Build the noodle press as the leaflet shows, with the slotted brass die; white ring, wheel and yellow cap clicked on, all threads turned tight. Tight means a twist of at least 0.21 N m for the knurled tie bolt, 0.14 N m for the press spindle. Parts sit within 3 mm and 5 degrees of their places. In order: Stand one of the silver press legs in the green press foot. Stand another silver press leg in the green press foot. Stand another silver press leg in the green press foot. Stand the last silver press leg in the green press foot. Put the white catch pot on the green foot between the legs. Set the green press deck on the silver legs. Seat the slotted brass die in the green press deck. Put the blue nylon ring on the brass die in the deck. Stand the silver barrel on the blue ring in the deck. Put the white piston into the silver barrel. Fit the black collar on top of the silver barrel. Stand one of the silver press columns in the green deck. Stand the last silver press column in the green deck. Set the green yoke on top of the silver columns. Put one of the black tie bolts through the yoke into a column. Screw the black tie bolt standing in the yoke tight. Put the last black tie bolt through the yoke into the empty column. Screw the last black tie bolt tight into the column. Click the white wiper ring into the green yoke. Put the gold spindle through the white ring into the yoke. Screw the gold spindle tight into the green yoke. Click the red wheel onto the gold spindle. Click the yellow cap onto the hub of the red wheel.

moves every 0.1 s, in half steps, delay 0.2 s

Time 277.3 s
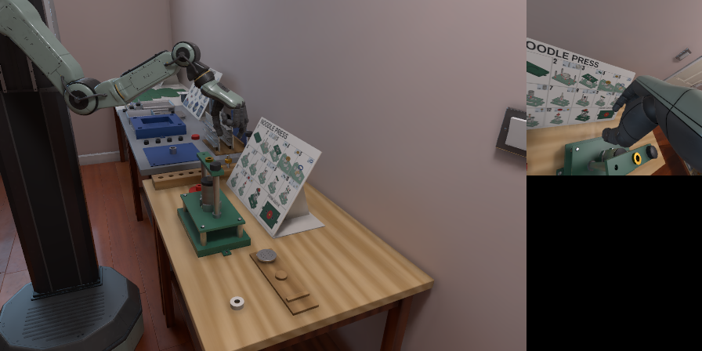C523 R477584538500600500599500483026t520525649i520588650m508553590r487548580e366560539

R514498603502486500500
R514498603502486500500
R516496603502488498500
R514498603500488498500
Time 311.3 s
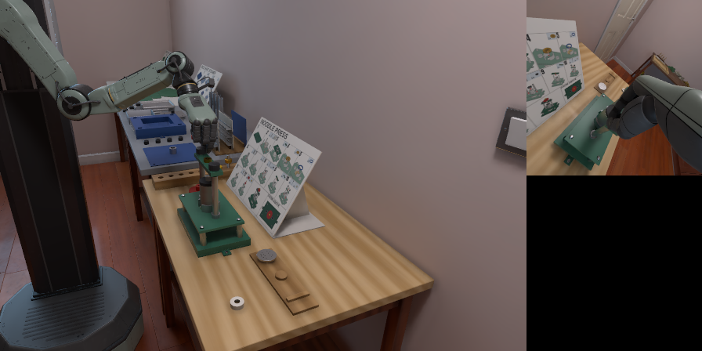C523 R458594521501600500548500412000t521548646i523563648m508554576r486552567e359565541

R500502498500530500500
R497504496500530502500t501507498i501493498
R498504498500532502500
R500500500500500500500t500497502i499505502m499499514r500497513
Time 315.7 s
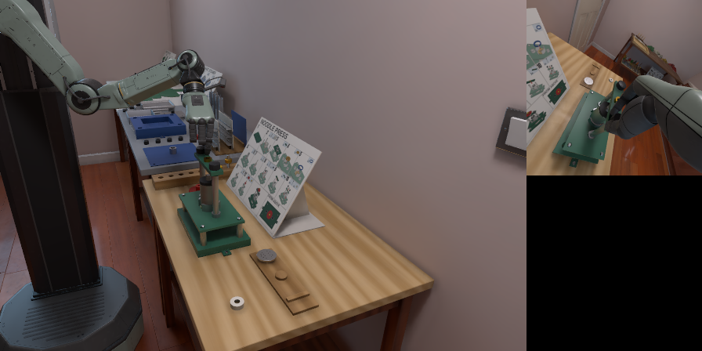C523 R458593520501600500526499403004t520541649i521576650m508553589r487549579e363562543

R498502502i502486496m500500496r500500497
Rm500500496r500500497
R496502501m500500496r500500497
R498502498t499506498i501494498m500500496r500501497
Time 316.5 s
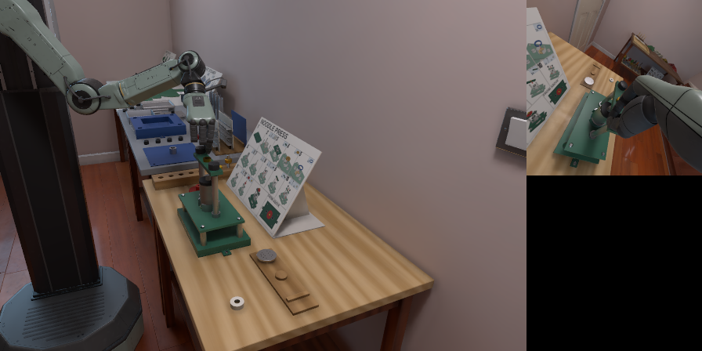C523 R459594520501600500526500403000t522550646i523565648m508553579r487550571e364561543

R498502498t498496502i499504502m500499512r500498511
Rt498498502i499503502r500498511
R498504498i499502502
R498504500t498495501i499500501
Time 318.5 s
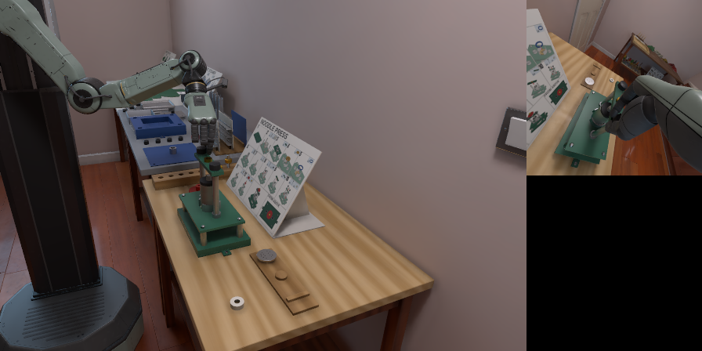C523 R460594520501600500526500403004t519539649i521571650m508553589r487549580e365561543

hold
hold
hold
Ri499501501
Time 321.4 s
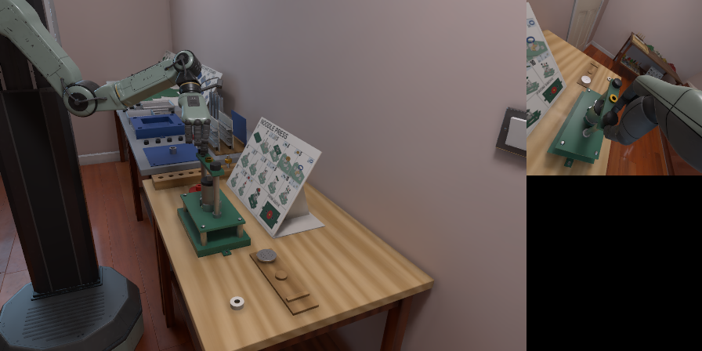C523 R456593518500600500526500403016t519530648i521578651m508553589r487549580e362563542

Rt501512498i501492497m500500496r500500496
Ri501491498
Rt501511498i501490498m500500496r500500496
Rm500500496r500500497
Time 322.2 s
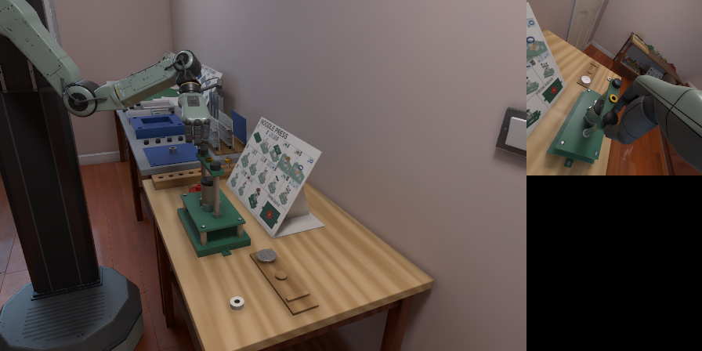C523 R455593518500600500526500403014t519532649i521577650m508553582r487549573e362563542

Rm500500497r500501497
hold
Rm500501497r500501498
hold
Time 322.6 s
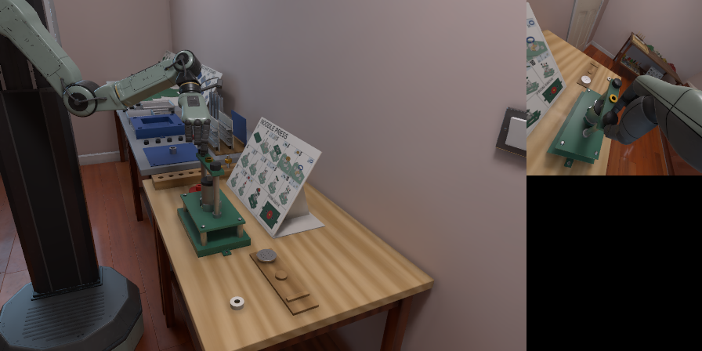C523 R455593518500600500526500403014t519532649i521577650m508553578r486550569e362563542

hold
Rt501507498i501493498m500499502r500499502
Rt500496500i500504500m500499504r500499503
Rt498495500i502505500m500499504r500499504
Rt491498500i508502500m500500504
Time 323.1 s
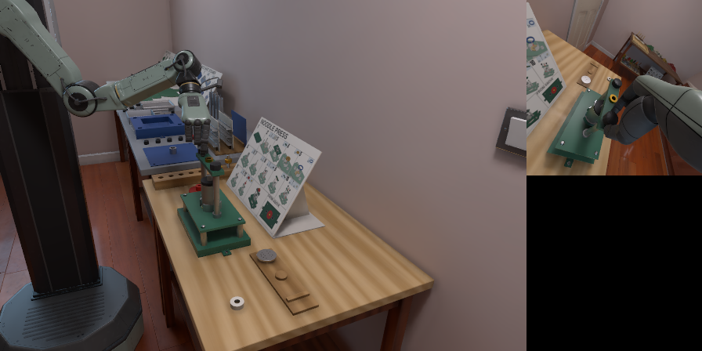C523 R455593518500600500526500403015t519531648i520578650m508553578r486550569e362563542

Rt485503500i514497500r500500502
Rt483509500i516492500m500500502r500500502
Rt489510500i511491500m500500502
Rt499511500i502490499r500500502
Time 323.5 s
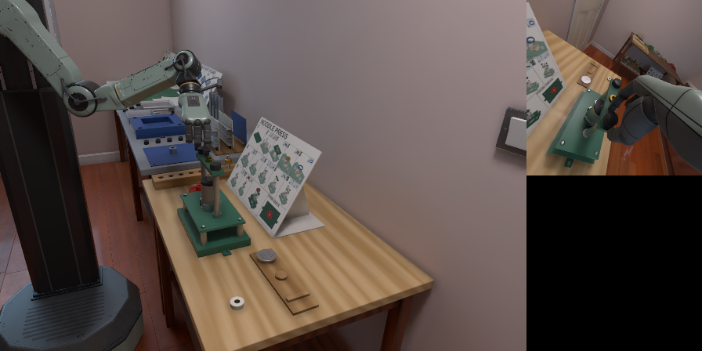C523 R455593518500600500526500403014t504532649i535577651m508553582r486550573e362563542

Rt508513499i494487497
Rt512514499i491485496m500500501
Rt512506500i493488497
Ri493489496m500500501
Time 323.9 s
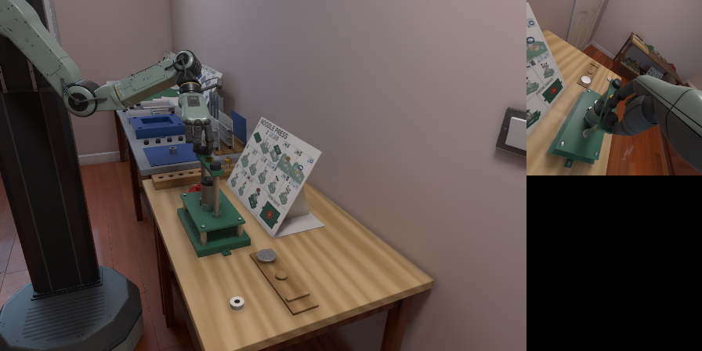C523 R456593517500600500526500403000t504543649i537569651m508553583r486550575e362563542

Rt512506499i493489495r500500501
Rt512507498i492489495
Rt513508497i492489495
Rt513510497i492488495m500500501
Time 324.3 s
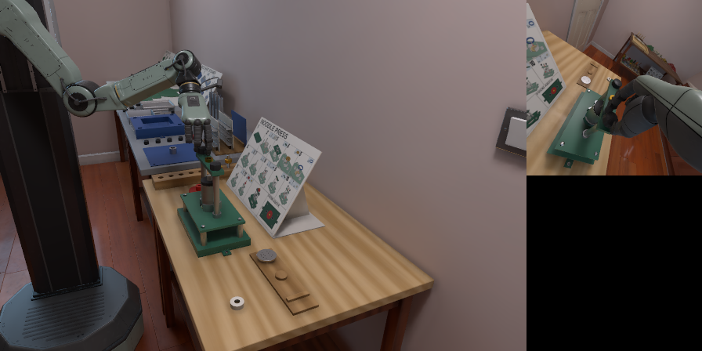C523 R456593517500600500526500403005t508539649i533572651m508553584r486550575e361563542

Rt513511496i494487495
Rt512513496i495487495
hold
Rt503498500i497502500
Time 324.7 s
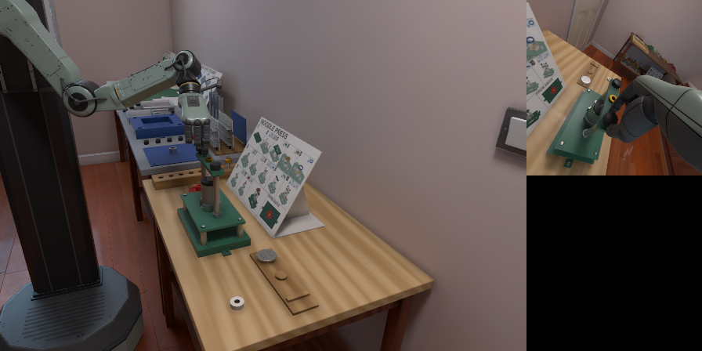C523 R455593517500600500526500403011t515534649i525575651m508553585r486550575e361563542

Rt501495499i499505500
Ri500505500
Rt495498500i505503500
Rt488502500i512498500
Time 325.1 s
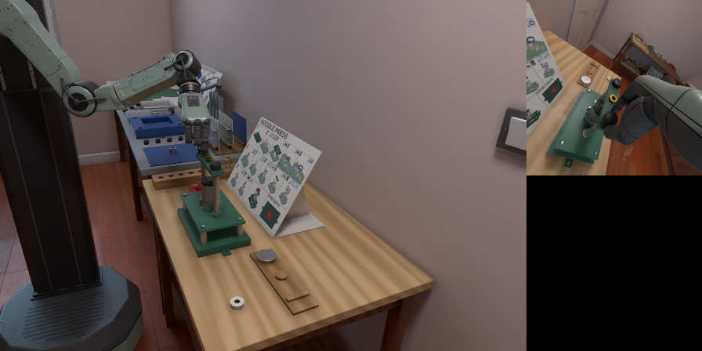C523 R455593518500600500526500404018t519529648i521580650m508553585r486550575e361563542

Rt483507500i516493500
Rt485509500i514491500
Rt494510500i505491499
Rt505512500i497488498
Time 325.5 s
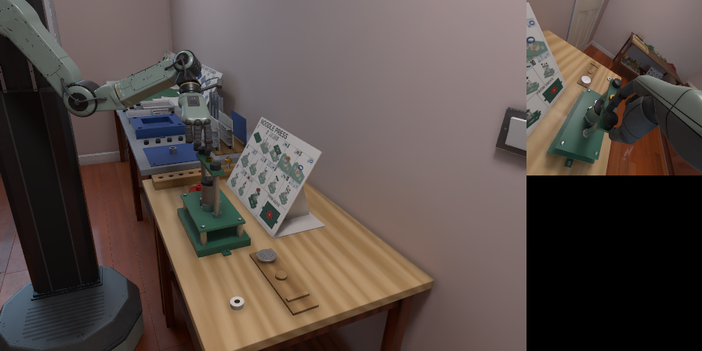C523 R455593518500600500526500403011t501534649i538575651m508553585r486550575e362563542

Rt512514499i492485496
Rt513508500i492488497
Ri493489496
Rt512506499i493489496
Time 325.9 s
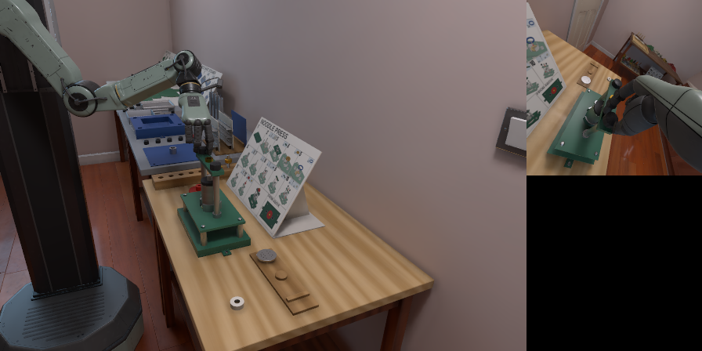C523 R456593517500600500526500403000t504542649i537570651m508553585r486550575e362563542

Rt512508498i493489495
Rt513508498i492489495
Rt513509497i492489495
Rt513511496i492488495
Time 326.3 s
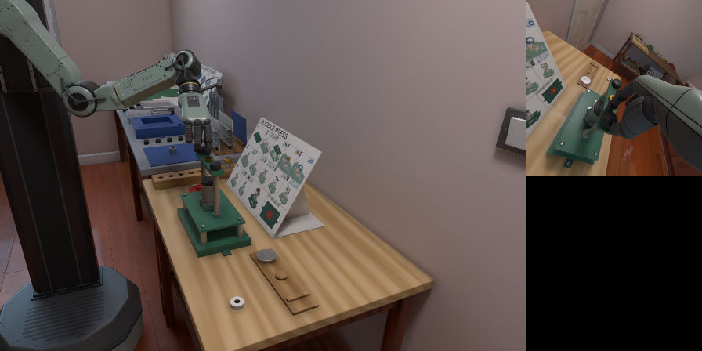C523 R456593517500600500526500403006t508538649i533573651m508553585r486550575e361563542

Rt513512496i494487495
Ri496486496
Rt504499500i496501500
Rt502497500i498504500
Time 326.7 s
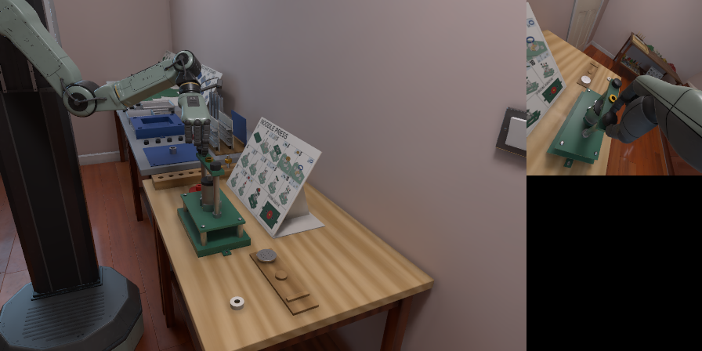C523 R455593518500600500526500404012t517533649i523575651m508553585r486550575e361563542

Rt501495500i499506500
Rt498497500i503504500
Rt490500500i509500500
Rt484505500i515495500
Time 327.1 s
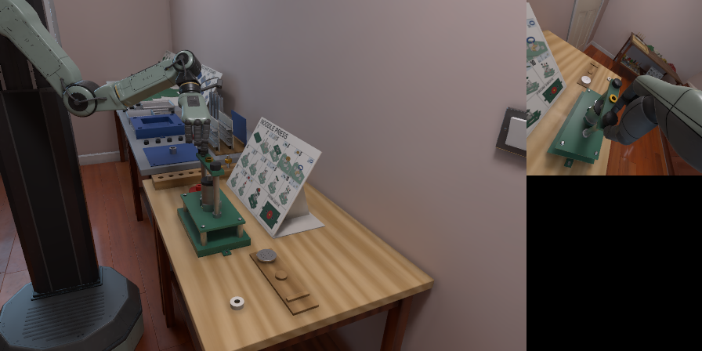C523 R456593518500600500526500404020t518528649i522581651m508553585r486550575e361563542

Rt484509500i515491500
Rt491510499i509491499
Rt502512499i500489498
Rt509514499i493486497
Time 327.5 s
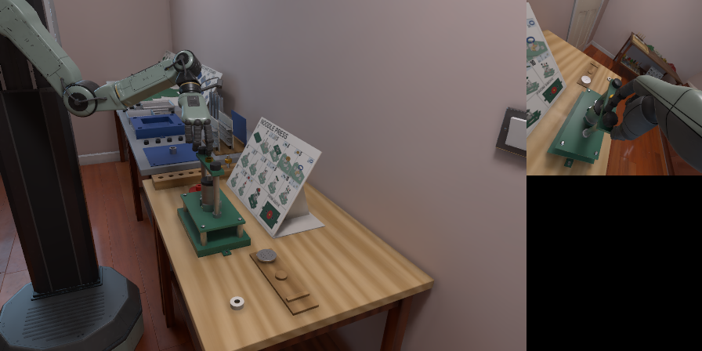C523 R455593518500600500526500403008t499536649i539573651m508553585r486550575e362563542

Rt511513499i491485496
Rt511506500i493489497
Rt512506500i493489496
Rt513506498i493489495
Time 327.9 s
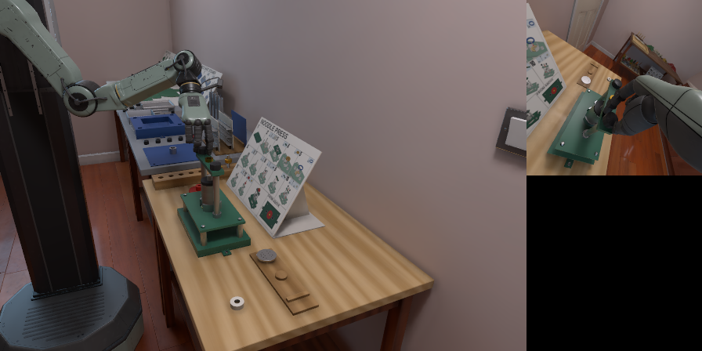C523 R456593517500600500526500403000t504542649i537570651m508553585r486550575e362563542

Rt513508498i492489495
Rt514509497i492488495
Rt513510497i493488495
Rt513512496i494487495
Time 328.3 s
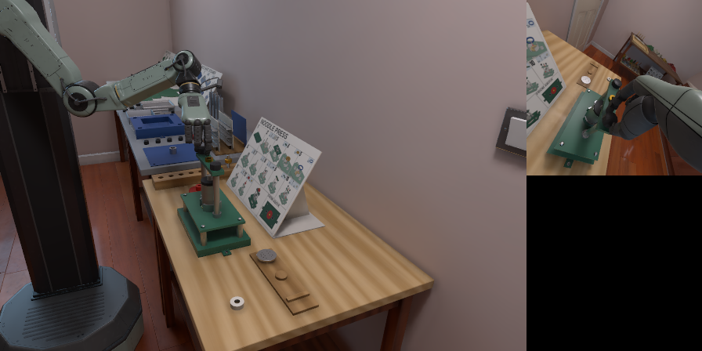C523 R455593517500600500526500403007t510537649i530574651m508553585r486550575e361563542

Ri495487495
Rt509514496
Rt502498500i497503500
Rt501495499i499506500
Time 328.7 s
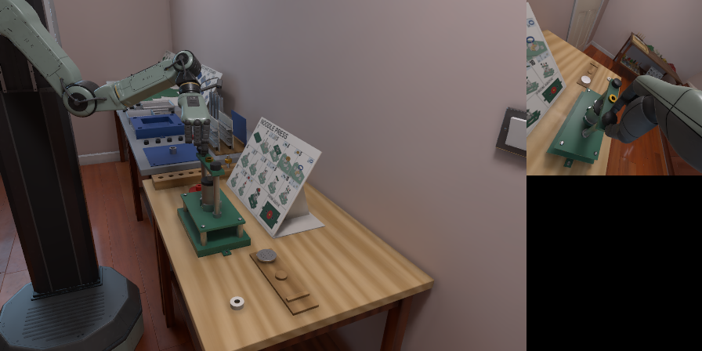C523 R455593518500600500526500404012t518533649i521575650m508553585r486550575e361563542

Rt500495499i501506500
Rt494498500i507502500
Rt486503500i513497500
Rt483508500i516492500
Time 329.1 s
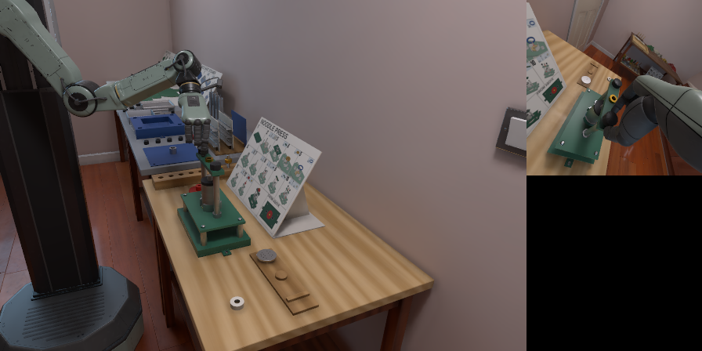C523 R456593518500600500526500404020t517528648i523581650m508553585r486550575e362563542

Rt487510500i512491500
Rt497511500i504491499
Rt507513499i496488497
Rt512514499i492485496
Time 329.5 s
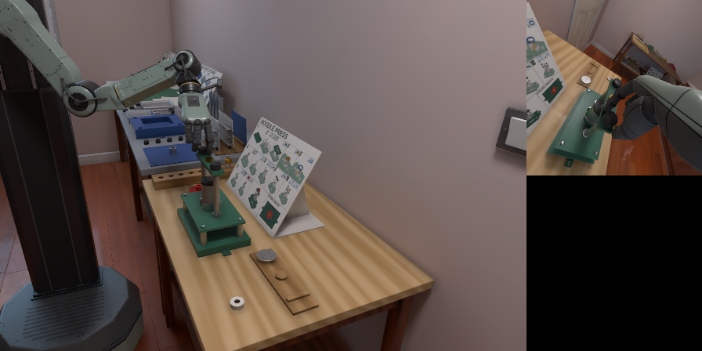C523 R455593518500600500526500403005t500538649i540572651m508553585r486550575e362563542

Rt512507500i492488497
hold
Rt512506499i493489496
Rt512508498i492488495
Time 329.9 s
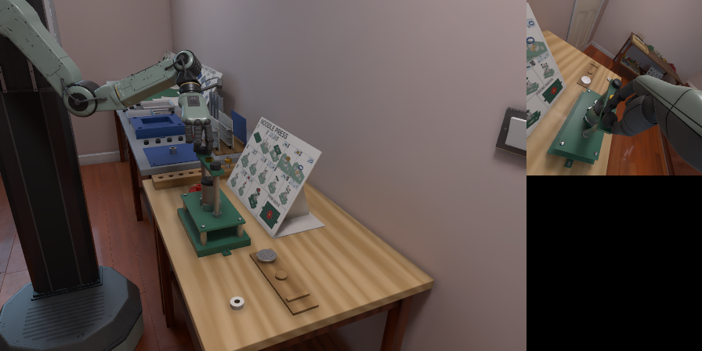C523 R456593517500600500526500403002t505541649i537571651m508553585r486550575e361563542

Rt513509497i491488494
Rt513509497i492489495
Rt513511496i493488495
Rt512513496i495487495
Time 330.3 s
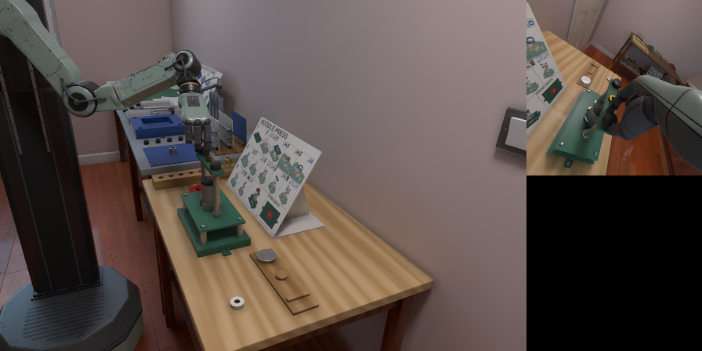C523 R456593517500600500526500403008t511536649i529574651m508553585r486550575e361563542

Rt511514496i497487496
Rt503498500i497502500
Rt501496499i498505500
Rt500495500i499506500
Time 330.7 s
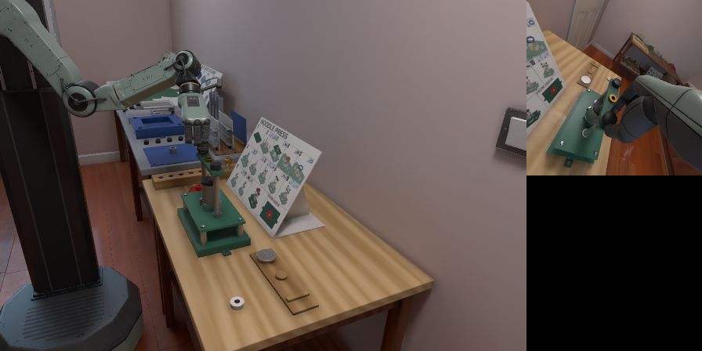C523 R455593518500600500526500404013t518532649i521576650m508553585r486550575e361563542

Rt497497500i504504500
Rt489501500i511499500
Rt484506500i516494500
Rt484510500i514491500
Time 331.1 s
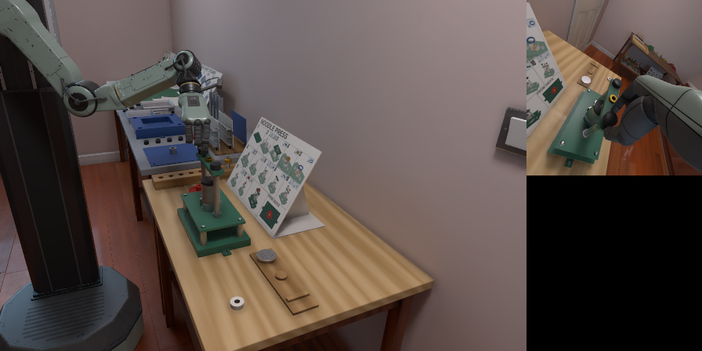C523 R456593518500600500526500404020t514528649i526581651m508553585r486550575e362563542

Rt492510500i507491500
Rt503512499i498489498
Rt511514499i493486496
Rt512513498i492485495
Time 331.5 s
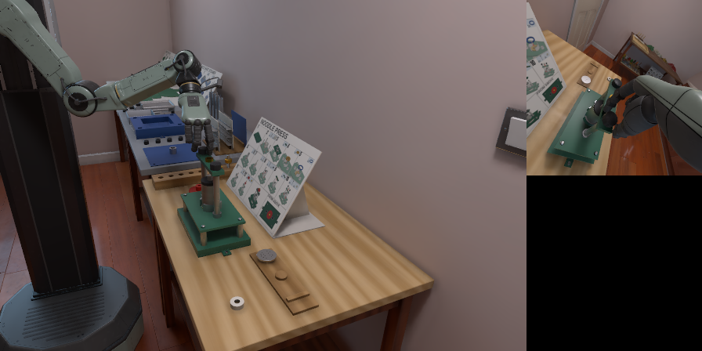C523 R456593518500600500526500403003t501540649i539571651m508553585r486550575e362563542

Rt512506500i493488497
Rt512506499i492489496
Rt513506499i492489495
Rt513508498i492488495
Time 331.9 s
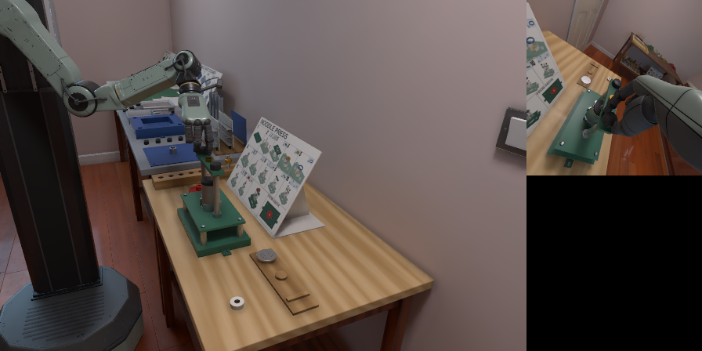C523 R455593517500600500526500403003t506540649i536571651m508553585r486550575e361563542

Rt513509497i493488495
Rt513510496i493488495
Rt513512496i494487495
Ri495487495
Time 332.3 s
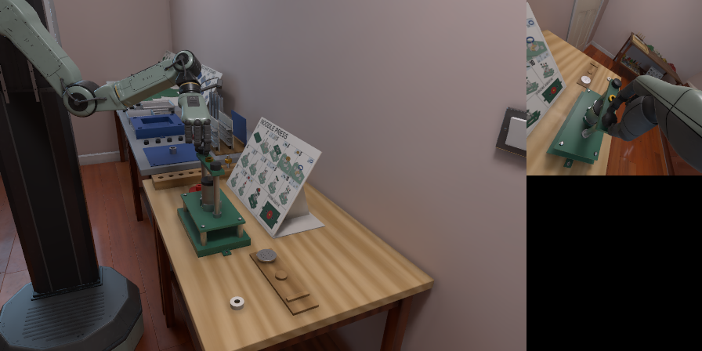C523 R455593517500600500526500403010t512535649i528574651m508553585r486550575e361563542

Rt510515496
Rt503497499i498504500
Rt501495499i500507500
Rt498496500i502506501
